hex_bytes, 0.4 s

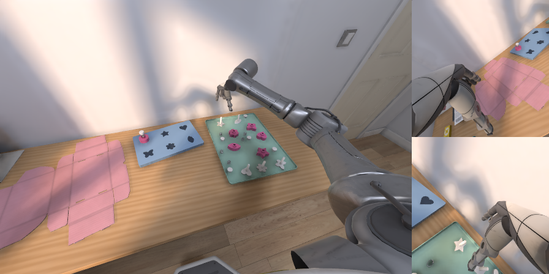R 93 447 710, 0 100 0, -51 0 86, 71, tips 9 -9 133, 16 110 135, 6 47 80, -11 43 71. L -566 271 105, 0 100 0, 26 0 -97, 104, tips 9 10 133, 25 -112 135, 7 -113 135, -11 -113 131. Base. Head -15 44. Camera 596, 0 70 71, 100 0 0

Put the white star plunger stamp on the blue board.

7FC801AFC8008008008B281C8A37F780574F7CD800800800800800800800800800800800800000800800800800800800800800800800800800800800800800800
